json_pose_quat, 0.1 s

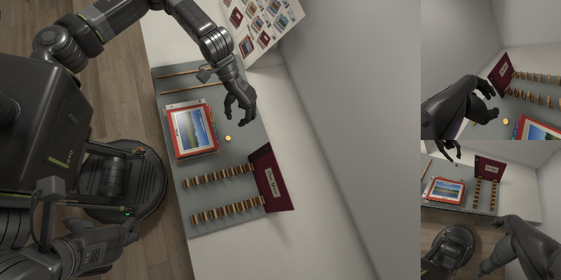R 251 -189 1104, -43 22 -88, 90 -1 -44, 96, tips 15 -12 123, 23 106 124, 6 106 125, -10 40 66, -22 39 60. L 538 132 989, 1 -34 -94, -91 38 -15, 25, tips 15 -27 124, 24 -67 125, 6 -67 126, -10 -40 66, -21 -39 59. Base. Camera 426 -155 1592, 6 33 -94, 99 8 9
{"right": {"position": [0.251, -0.189, 1.104], "rotation": [0.233, -0.707, -0.663, 0.083], "gripper": 0.096, "thumb": [0.015, -0.012, 0.123], "index": [0.023, 0.106, 0.124], "middle": [0.006, 0.106, 0.125], "ring": [-0.010, 0.040, 0.066], "little": [-0.022, 0.039, 0.060]}, "left": {"position": [0.538, 0.132, 0.989], "rotation": [0.092, 0.534, -0.827, 0.149], "gripper": 0.025, "thumb": [0.015, -0.027, 0.124], "index": [0.024, -0.067, 0.125], "middle": [0.006, -0.067, 0.126], "ring": [-0.010, -0.040, 0.066], "little": [-0.021, -0.039, 0.059]}, "base": [0.000, 0.000, 0.000]}

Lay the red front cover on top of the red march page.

{"right": {"middle": [0.005, 0.106, 0.125], "ring": [-0.010, 0.040, 0.067], "little": [-0.021, 0.038, 0.060]}, "left": {"position": [0.567, 0.112, 1.007], "rotation": [0.104, 0.596, -0.777, 0.171]}}
